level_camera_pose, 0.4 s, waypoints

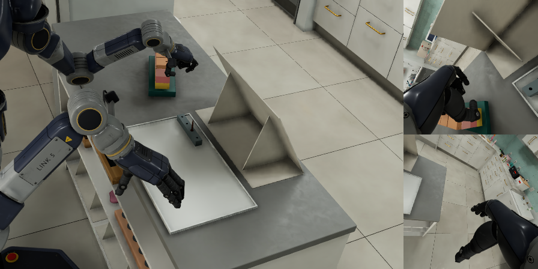R -35 789 779, 0 100 0, 100 0 0, 96, tips 15 -12 123, 21 106 124, 4 106 125, -13 107 122, -28 104 102. L 18 1011 1579, -6 97 25, -89 6 -45, 22, tips 16 -21 107, 16 -75 108, 6 -43 74, -10 -40 66, -21 -39 60. Base. Camera 1151, 6 63 78, 100 -9 0
R491697445500600500600500500096t500500500i500500500m500500500r500500500l500500500 L504753645494597525411506455022t500500500i500500500m500500500r500500500l500500500 B500500500

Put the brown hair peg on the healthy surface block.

L513762621498598518411506455008t502491500i502512500
